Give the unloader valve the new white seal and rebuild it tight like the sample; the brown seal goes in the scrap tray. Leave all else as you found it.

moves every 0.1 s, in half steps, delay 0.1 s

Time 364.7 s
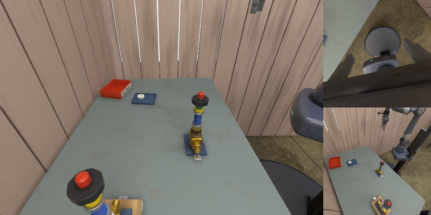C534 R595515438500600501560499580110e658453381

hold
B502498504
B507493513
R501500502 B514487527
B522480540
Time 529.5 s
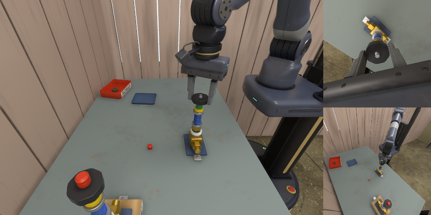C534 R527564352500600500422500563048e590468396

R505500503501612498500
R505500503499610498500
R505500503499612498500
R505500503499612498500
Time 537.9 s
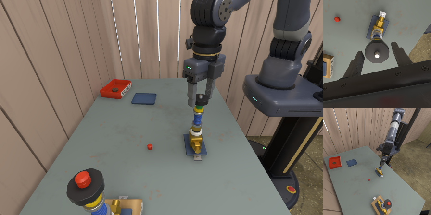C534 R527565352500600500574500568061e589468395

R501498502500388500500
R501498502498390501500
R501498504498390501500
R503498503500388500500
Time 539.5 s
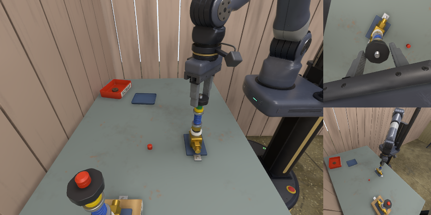C534 R527565352500600500436501423053e589469395

hold
R501498504500500500460
R501498502500500500460
R501498502500500500460
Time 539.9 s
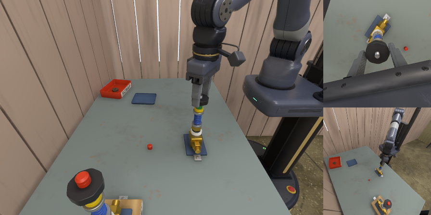C534 R527565352500600500439500420049e589468395

R502498501500500500490
R502498501500508500490
R502498501500546500490
R502498501500588500500
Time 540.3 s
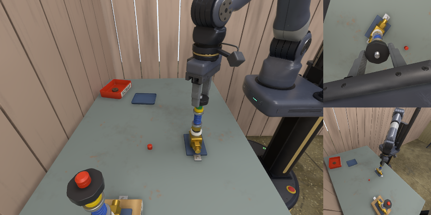C534 R527565352500600500438500422048e589468395

R502498501500608500500
R503498503500612500500
R503498503500612500500
R503498503499610498500
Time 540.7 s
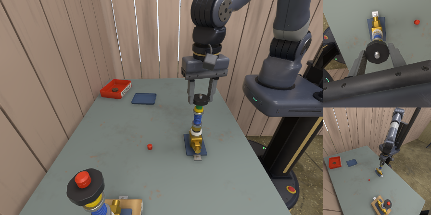C534 R527565352500600500400500494048e589468395

R503498503499612498500
R503498503499612498500
R503498503499610498500
R502498501499610498500
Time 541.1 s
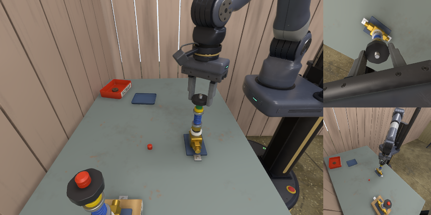C534 R527565352499600500429500570048e589468395

R502498501499612498500
R502498501499612498500
R502498501499612498500
R502498501499612498500
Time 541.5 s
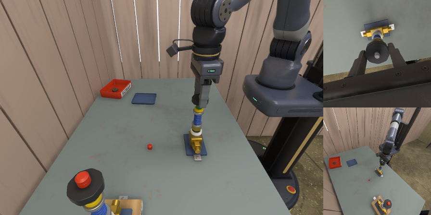C534 R527565352500600500505500600048e589468395

R502498501499612498500
R502498501502612499500
R502498501502612499500
R502498501501610498500
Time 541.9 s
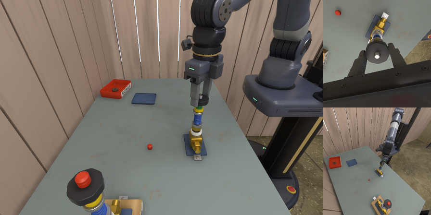C534 R527565352499600500577501563048e589468395

R502498501499612498500
R502498501499612498500
R502498501499612498500
R502498501499604498500
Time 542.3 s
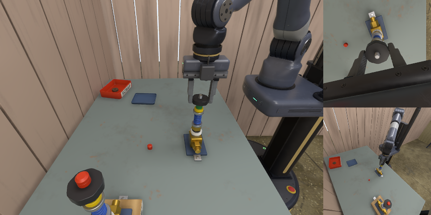C534 R527565352499600500599501485048e590468395

R502498501499566498500
R502498501499524498500
hold
hold
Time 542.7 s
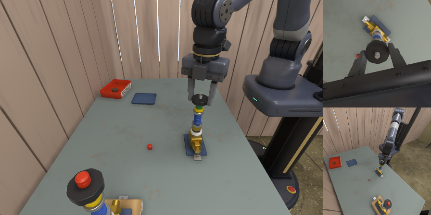C534 R527565352499600501585501448048e589468395

R502498501499498498514
R502498501499488498500
R502498501499450498500
R501498502498412501500
R501498502498394501500
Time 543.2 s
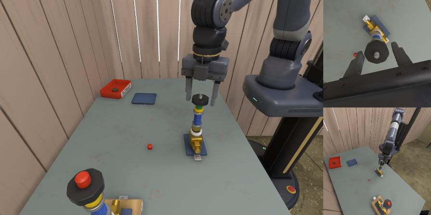C534 R527565352500600501593500463062e589469395

R503498503500390500500
R503500503500388500500
R501498502498388501500
R501498502498388501500
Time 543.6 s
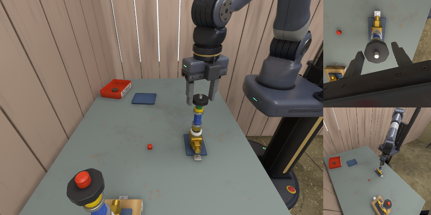C534 R527565352500600500595500532062e589468395

R501498502500388500500
R501498502500388500500
R501498502500388500500
R503498503498388501500
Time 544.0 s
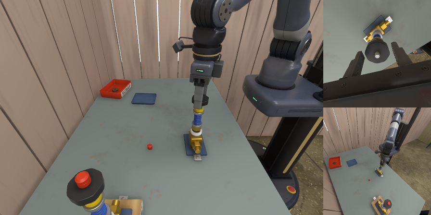C534 R527565352500600500530500595062e589469395

R503500503498388501500
R501498504500388500500
R501498502500388500500
R502498501500390500500
